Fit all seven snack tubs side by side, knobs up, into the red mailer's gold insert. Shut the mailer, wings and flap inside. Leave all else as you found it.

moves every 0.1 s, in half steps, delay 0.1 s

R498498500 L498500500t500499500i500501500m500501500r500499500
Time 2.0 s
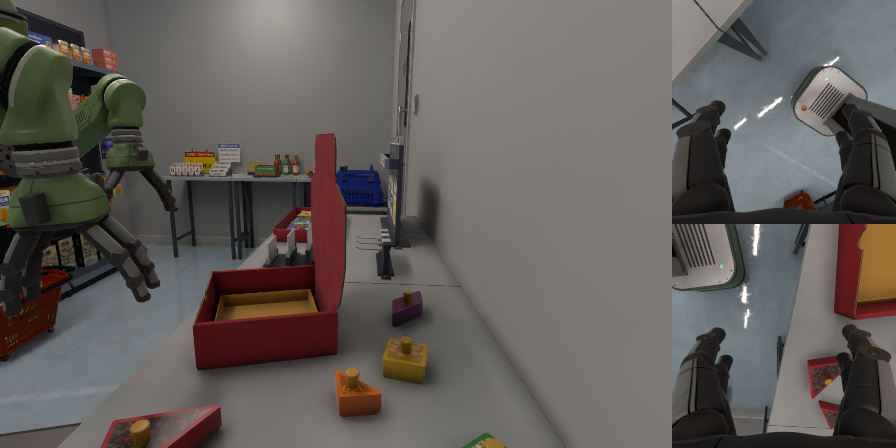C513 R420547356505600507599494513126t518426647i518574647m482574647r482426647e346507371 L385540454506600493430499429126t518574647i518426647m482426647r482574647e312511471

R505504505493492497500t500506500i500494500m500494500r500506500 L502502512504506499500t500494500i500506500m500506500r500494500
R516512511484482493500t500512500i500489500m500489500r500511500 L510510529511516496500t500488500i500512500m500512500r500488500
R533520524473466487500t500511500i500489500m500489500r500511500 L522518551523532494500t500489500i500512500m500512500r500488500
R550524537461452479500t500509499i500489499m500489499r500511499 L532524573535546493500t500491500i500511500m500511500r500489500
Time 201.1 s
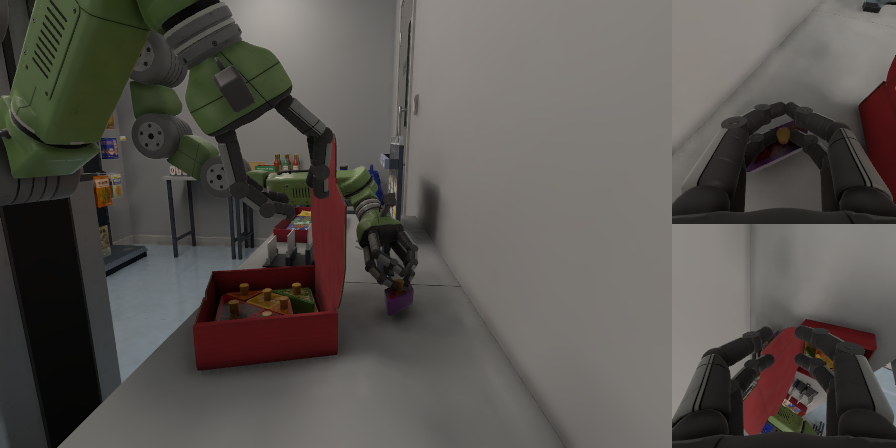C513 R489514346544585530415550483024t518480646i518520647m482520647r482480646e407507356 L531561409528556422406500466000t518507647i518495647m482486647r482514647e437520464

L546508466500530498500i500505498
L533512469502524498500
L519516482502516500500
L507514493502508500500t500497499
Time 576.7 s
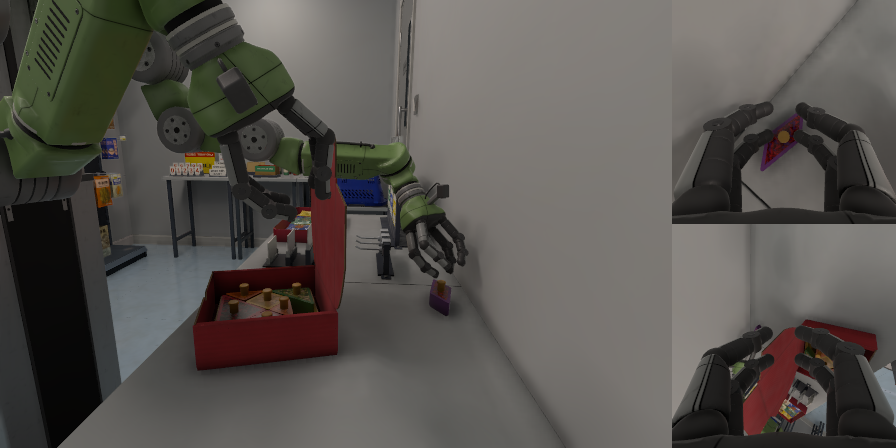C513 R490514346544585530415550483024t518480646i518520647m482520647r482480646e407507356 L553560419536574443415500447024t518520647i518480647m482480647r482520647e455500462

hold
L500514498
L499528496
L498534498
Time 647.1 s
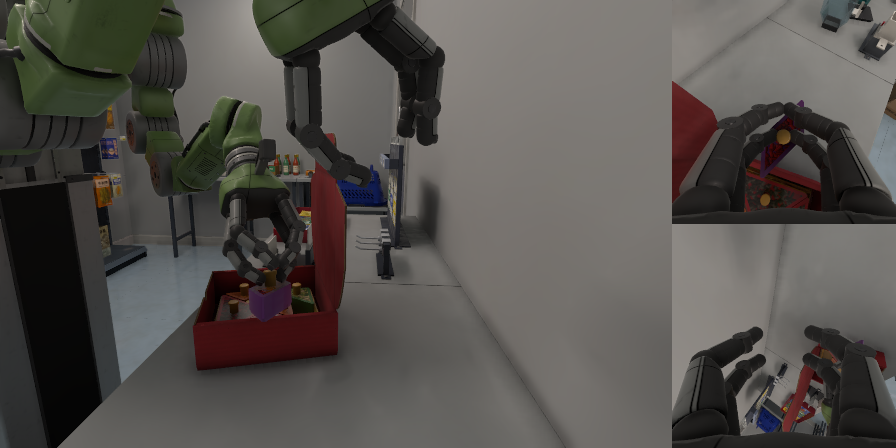C513 R509501328544585530415550482046t518469646i518531647m482531647r482469647e426491342 L480540355531569435412494452000t518506646i518493646m482486647r482513647e411519451

L505558476511510502500
L503550485513506502500
L502546491515504501500
L500546500516502501500
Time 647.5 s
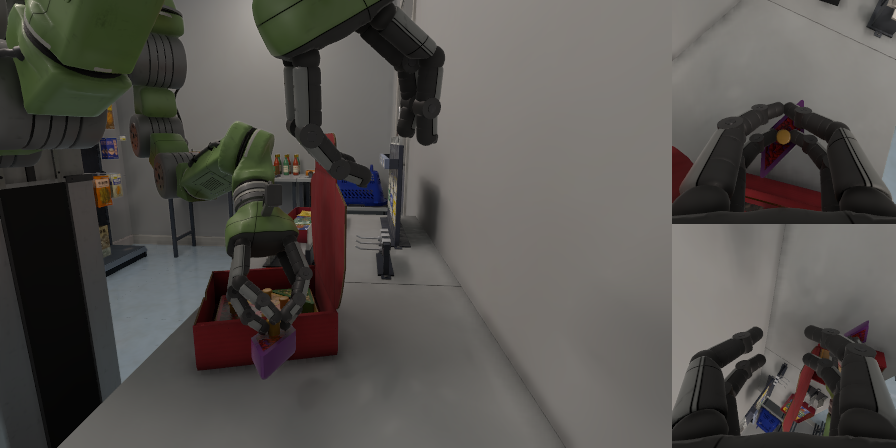C513 R509501328544585530415550482046t518469646i518531647m482531647r482469647e426491342 L482553349525575438409496458000t518506646i518493646m482486647r482513647e416519445

L499546506518502500500
L499546506515502501500
L499542504
L498526502
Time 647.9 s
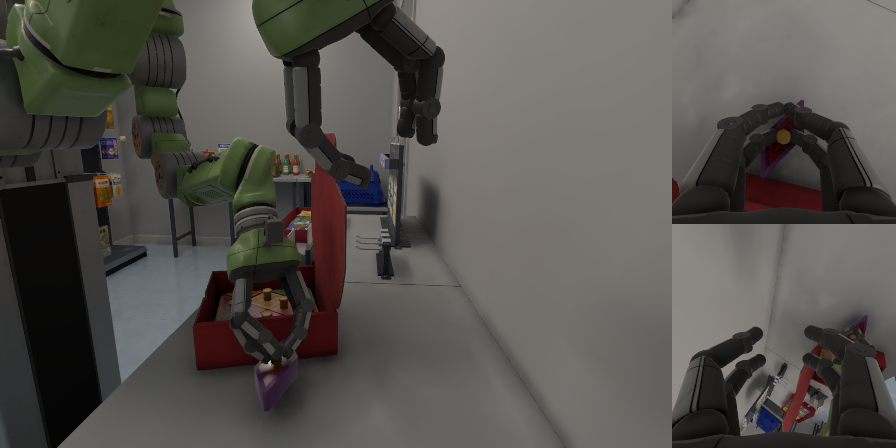C513 R509501328544585530415550482046t518469646i518531647m482531647r482469647e426491342 L482564349523582447409500460000t518506646i518493646m482486647r482513647e418519442

hold
hold
hold
hold
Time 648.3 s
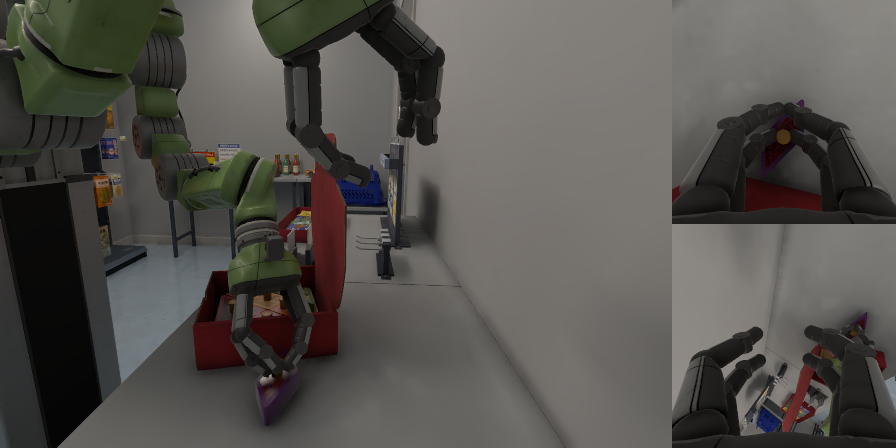C513 R509501328544585531415550482046t518469646i518531647m482531647r482469647e426491342 L482567349523582448408500460000t518506646i518493646m482486647r482513647e418519442

hold
L499498504
hold
hold
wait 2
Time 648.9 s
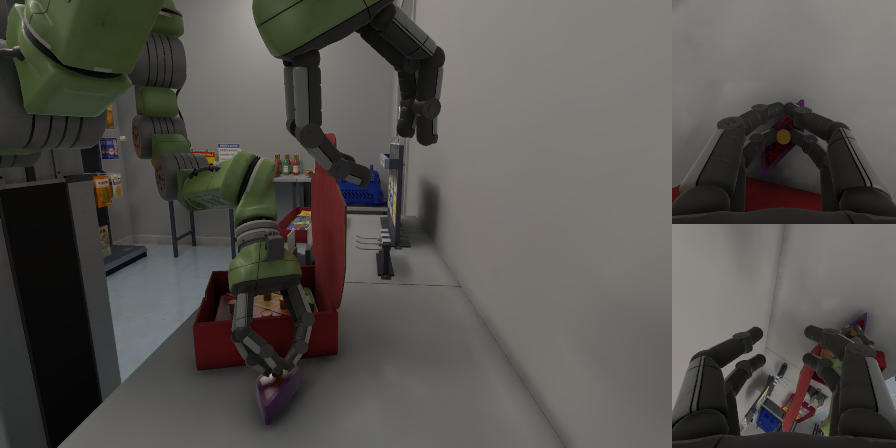C513 R509501328544585531415550482046t518469646i518531647m482531647r482469647e426491342 L482567350523582448408500460000t518506646i518493646m482486647r482513647e418520442

R493508505503514505500t500505500i500494500m500494500r500505500 Lt500499499i500502499m500506498r500495498
R487520509509530513500t500511500i500489500m500489500r500511500 L498494502t500505500i500496500m500501499r500499499
R478532513516550519500t500503500i500495499m500495499r500505499 L499476504502502500500t500512501i500490501m500496500r500505500
R472538514521564524500t500501500i500499500m500499500r500501500 L498456509503508495500t500513501i500488501m500494500r500506500
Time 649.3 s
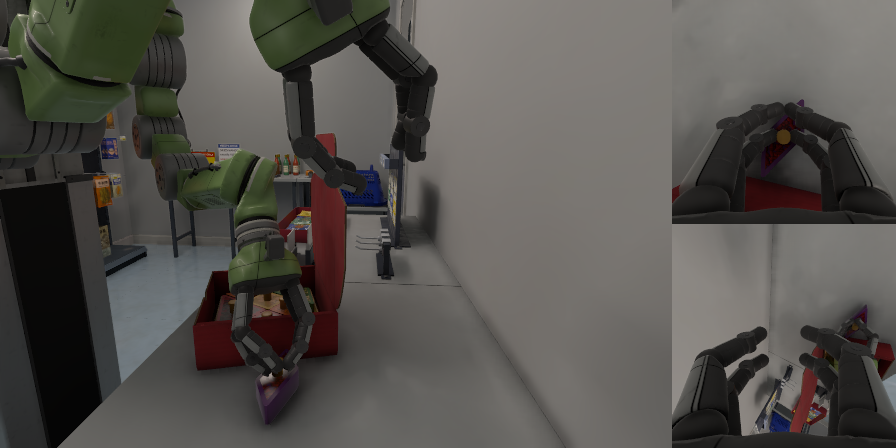C513 R508504328543586528411546497032t518476646i518524647m482524647r482475647e425492343 L482567350523582448408500460001t518508646i518492646m482486647r482514647e418519442

R471540518522572526500t500503500i500497500m500497500r500503500 L494438532511526482500m500494500r500506500
R471540520522576526500t500504499i500495499m500496499r500504499 L490432561522548465500
R472538522524580526500t500507499i500490498m500491498r500509498 L487428580530562455500m500498500
R474536522525580524500t500502500i500498500m500498500r500503500 L485430589533566453500i500499500
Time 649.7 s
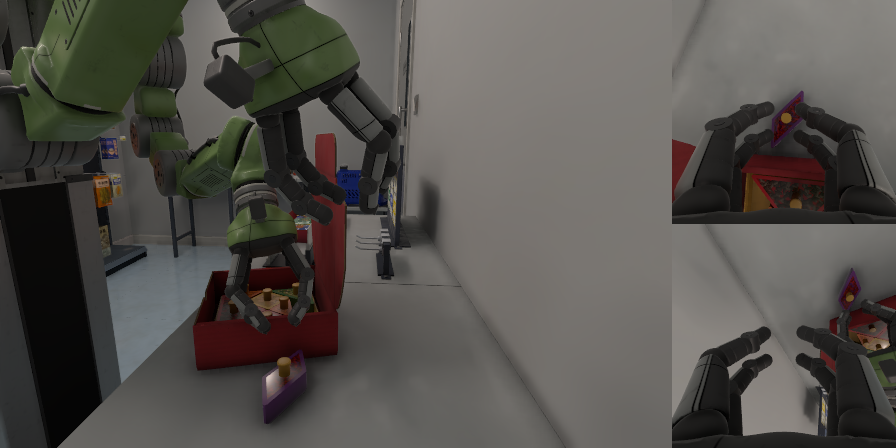C513 R502513331540590520417525550026t518479646i518521646m482521646r482478646e419496349 L481554358525583451403520484023t518520647i518481647m482480647r482520647e416518445

R476534523525580522500t500501500i500498500m500498500r500502500 L479430588535564450500
R478534523522580520500t500499501i500503501m500502501r500498501 L472430585539562449500r500499500
R480532524522580518500i500502501r500499501e480518522 L466428584545558450500
R482530524524580516500e480520520 L464428585549554451500
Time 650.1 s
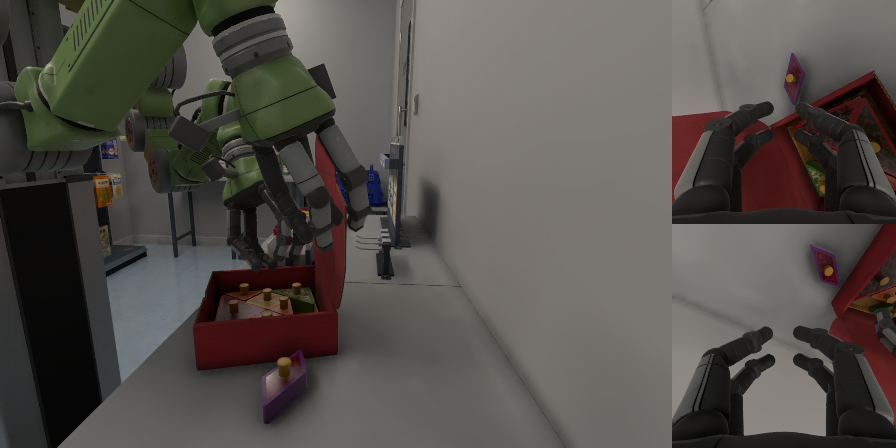C513 R497521336536592514458503591023t518480646i518519646m482519646r482481646e412498355 L476539376535584459421550535024t518520647i518480647m482480647r482520647e408518454

R483530526523582514500 L466432586554548454500
R485528526523582512500 L471436591559544460500
R487530525522582510500 L483444597565542467500
R489528525524582507500 L496448601568542474500
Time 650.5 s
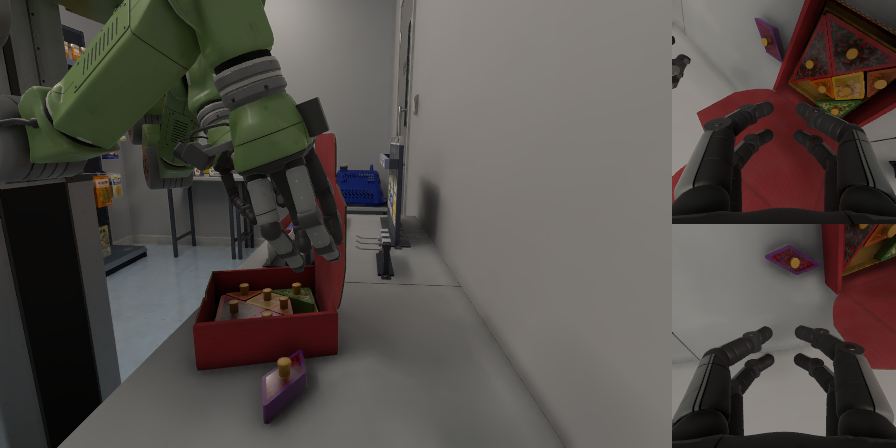C513 R494528341534594509516485598024t518480647i518520647m482519646r482480647e408501359 L471525395550583477456548576024t518520647i518480647m482480647r482520647e401516460

R491526524524582505500 L510452600569544480500
R492526522524582505500 L520452602569546486500
R494526522525582503500 L529454602568552493500
R494526520525582501500e487500507 L535456601567558497500e513502495
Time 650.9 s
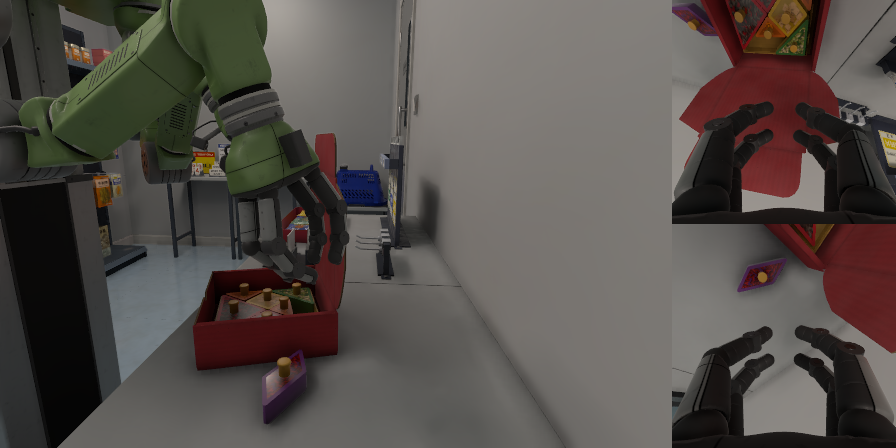C513 R492533345534594505568472568024t518480647i518520647m482519646r482480647e403501363 L473515416558582498491509599024t518520647i518480647m482480647r482520647e400514463

R494526520526582499500 L540462598565562499500
R493526518526582497500 L544466597561566500500e515504501
R493526516525582495500 L544472595557568501500e512502508
R493524514525582495500 L544474595553570502500e514502509
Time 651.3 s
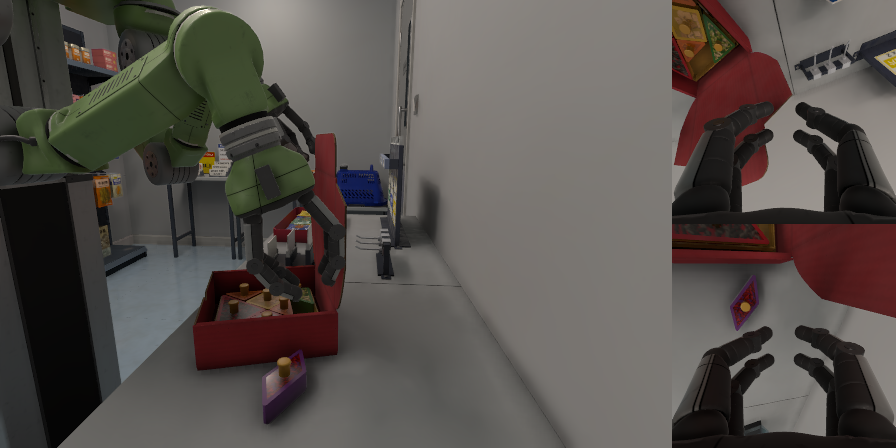C513 R491539349536593501593464512024t518480647i518520647m482519646r482480647e398503366 L482508437560580507536466587024t518520647i518480647m482480647r482520647e403514463

R490524512527582493500 L546482595547570501500
R490524512529582490500 L548488596539570502500
R490526510528580488500 L549498602525566503500
R487524509528580488500 L547508605515564505500
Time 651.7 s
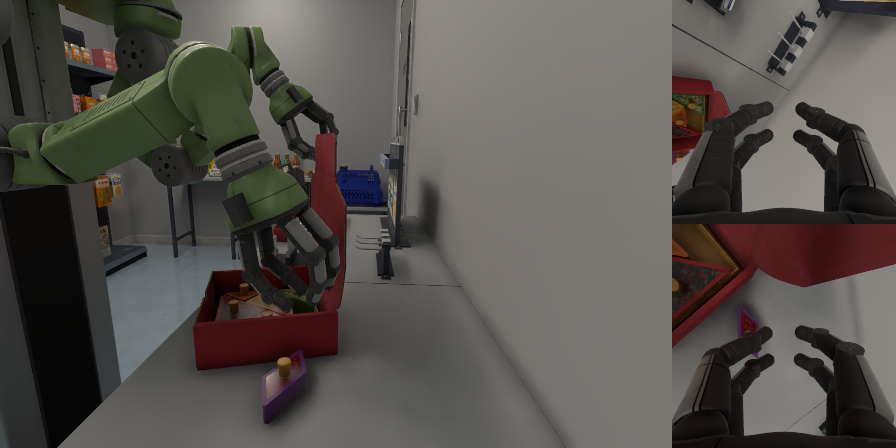C513 R490545351541591497579463451024t518480647i518520647m482520646r482480647e392505368 L492505456560580500571446545024t518520647i518480647m482480647r482520647e407515465

R485524507530580486500 L544524597512566508500
R483528505531578484500 L537534584510566510500
R480532504533578481500 L524538558505546507500
R480532504533576479500 L511536535502522502500e507504515
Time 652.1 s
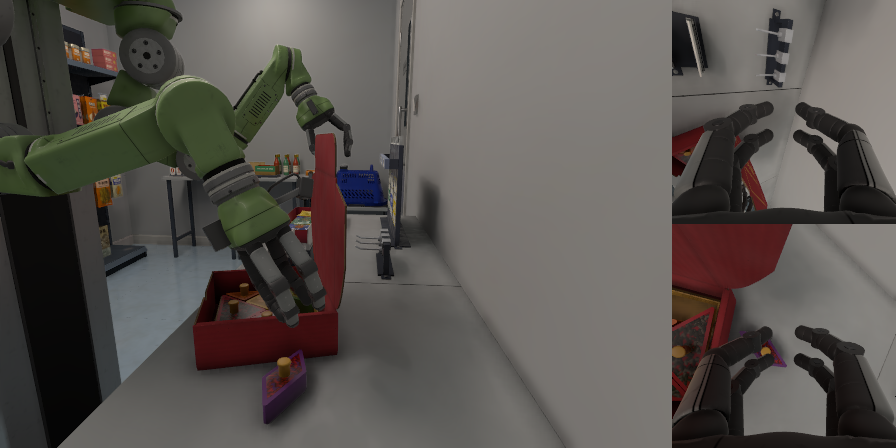C513 R487550352547588491535473410024t518480647i518520647m482520646r482480647e384507370 L501510475550584480586450504024t518520647i518480647m482480647r482520647e416512472

R480534502533574479500 L502522512502506500500
R479536498531568480500
R485532497525552483500 L498498498
R491524498518536486500
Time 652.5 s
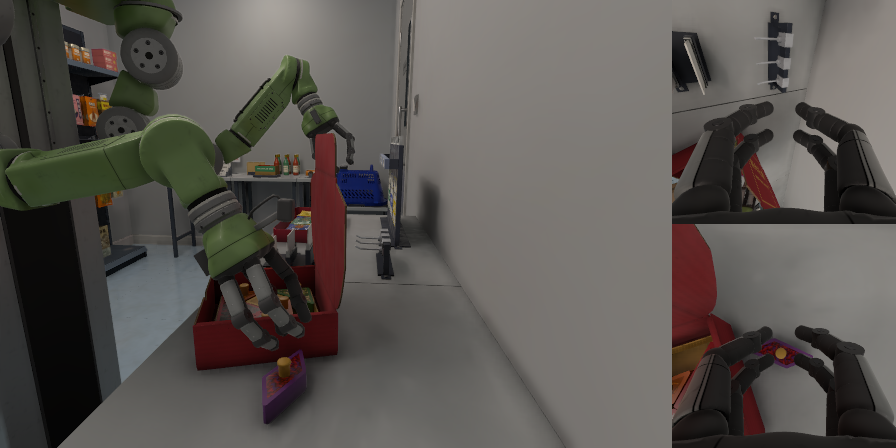C513 R484557352552584486488491401024t518480647i518520647m482520646r482480647e375509371 L502514477548585478587450499024t518520647i518480647m482480647r482520647e417513474

R498512498509520492500 L498500500
R498504500
hold
hold
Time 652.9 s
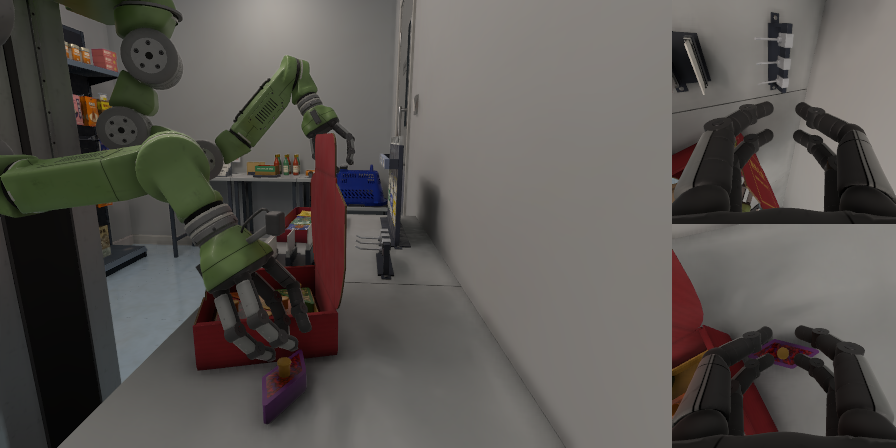C513 R484560352555582483470500405024t518480647i518520647m482520646r482480647e372511372 L502514477549585478587450499024t518520647i518480647m482480647r482520647e417513474

hold
hold
L498500498
L497500496
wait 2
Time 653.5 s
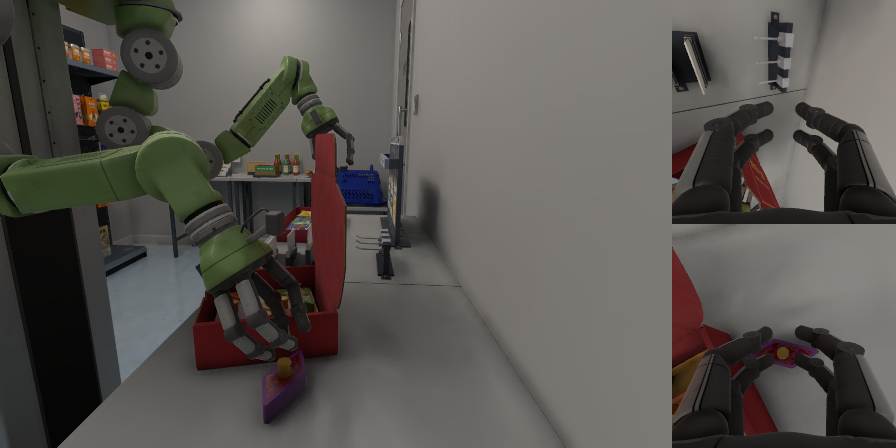C513 R484560352555582483471500404024t518480647i518520647m482520646r482480647e372511372 L502515477549585478587450499024t518520647i518480647m482480647r482520647e417513474

L498498500
hold
R502506500
R510518498e514518499 Le500498500
R512528498
R506534499
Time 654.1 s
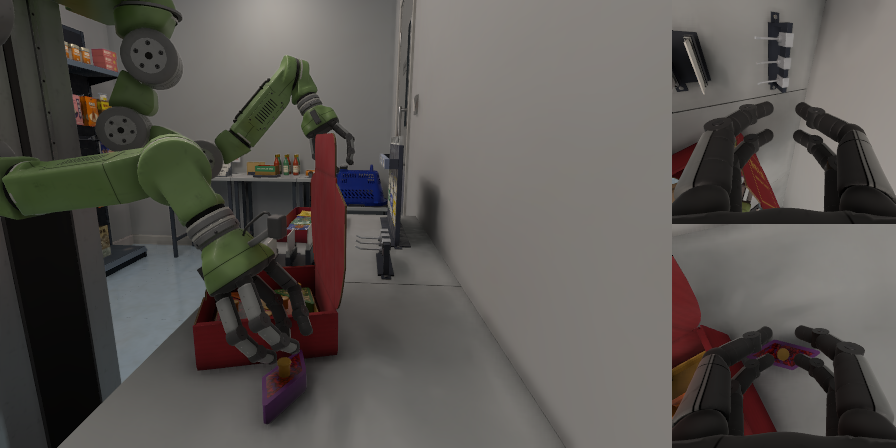C513 R485562352555582483471500404024t518480647i518520647m482520646r482480647e374512371 L502515477549585478587450499024t518520647i518480647m482480647r482520647e417513474

R500526500
R498512500
hold
hold
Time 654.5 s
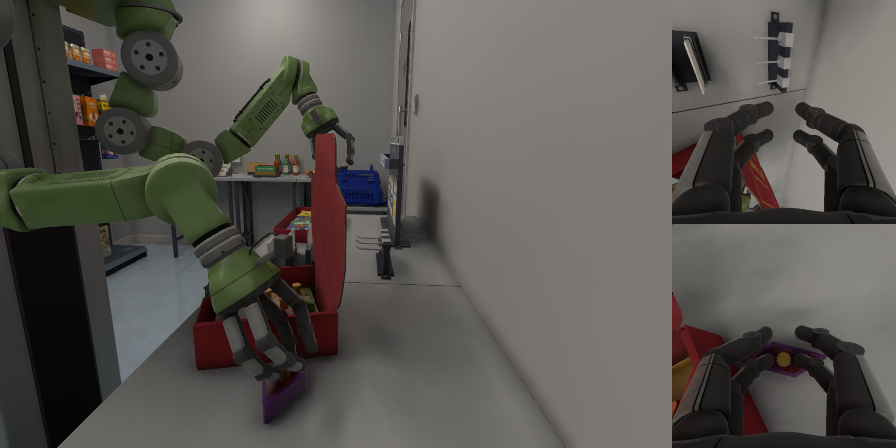C513 R486567352555582483471500404024t518480647i518520647m482520646r482480647e375514371 L502515477549585478587450499024t518520647i518480647m482480647r482520647e416513474

hold
Rt500505500i500494500m500496501r500505500
hold
Rt500505500i500494500m500496500r500505500
Rt500505500i500494500m500494500r500505500
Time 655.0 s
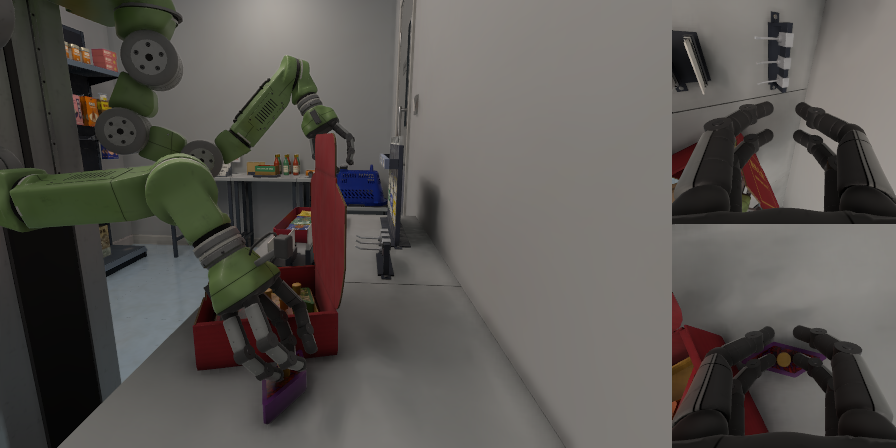C513 R486567352555582483471500404017t518484647i518517647m482517647r482483647e375514371 L502515477549585478587450499024t518520647i518480647m482480647r482520647e417513474

Rt500505500i500494500m500494500r500505500
Rt500505500i500494500m500499500r500501500
Rt500505500i500494499
Rt500505500i500494500
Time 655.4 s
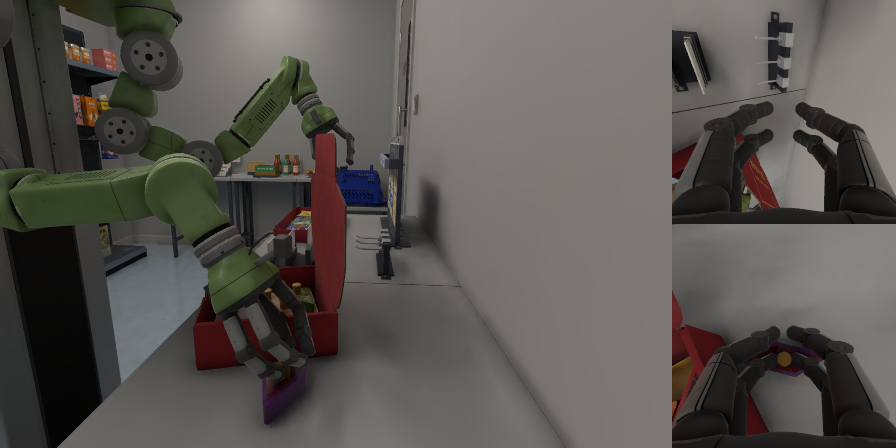C513 R486567352555582483471500404005t518489647i518510647m482514648r482485647e374514371 L502515477549585478587450499024t518520647i518480647m482480647r482520647e416513474

Rt500505500
Rt500502499i500497498m500494498r500506498
R502492498t500504497i500493495m500489496r500510496
R505478497t500502498i500496497m500493498r500507498
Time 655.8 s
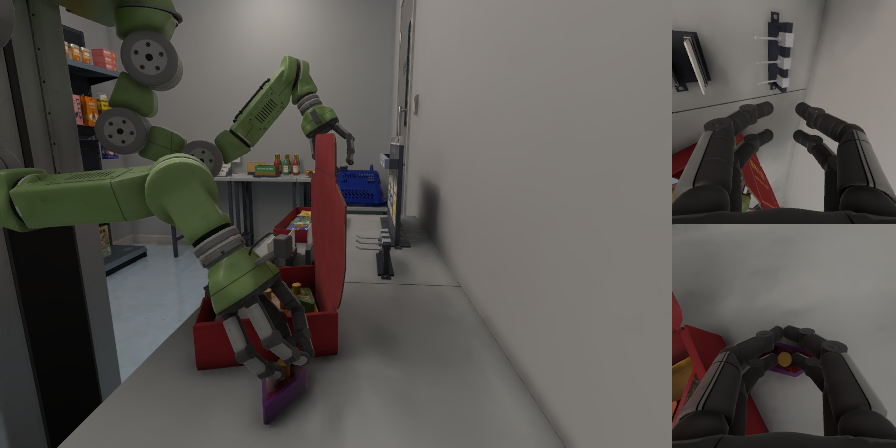C513 R486567352555582483471500404000t518493647i518507647m482515647r482485647e374514371 L502515477549585478587450499024t518520647i518480647m482480647r482520647e416513474

R522466489500506500500r500506498
R544462477500514500500m500494498
R562466465500508500500
R567476456500492500500
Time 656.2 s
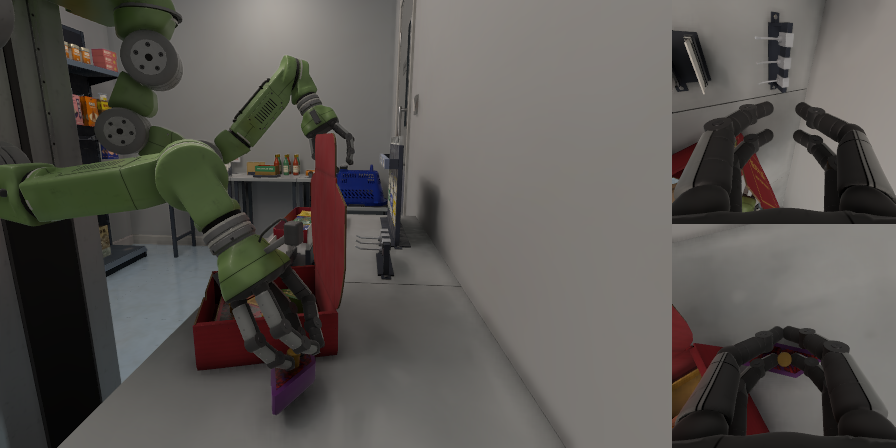C513 R491562349554582481466500406000t518493646i518506646m482514647r482486647e380513371 L502514477549585478587450499024t518520647i518480647m482480647r482520647e417513474

R555496460500478500500
R537520470500474498500
R517534484500478498500
R505536493500484500500
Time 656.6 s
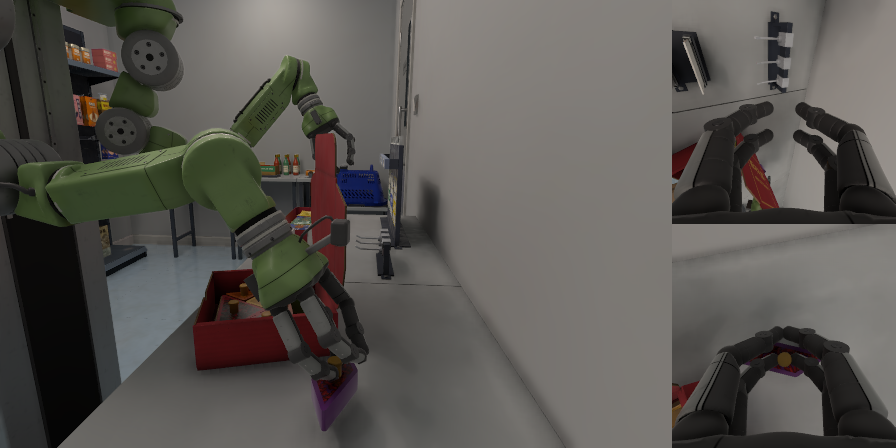C513 R503561342556582487477500403000t518493646i518506646m482514647r482486647e393513367 L502515477549585478587450499024t518520647i518480647m482480647r482520647e416513474

R500526498
hold
R498502500
hold
